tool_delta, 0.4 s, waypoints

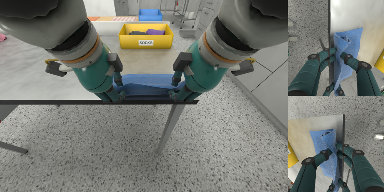R 88 193 200, -9 90 42, 0 42 -91, 5, tips 0 -16 146, 12 6 148, -12 6 147. L -70 195 198, 9 91 40, 0 -40 92, 7, tips 0 18 146, 12 -6 148, -12 -6 147. Base. Head 0 48. Camera 1037, 0 74 67, 100 0 0

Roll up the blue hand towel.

R500489498465500503495t500511496i500490496m500492497 L500512498534500496493t500490496i500509496m500508497 B500500500 E500500
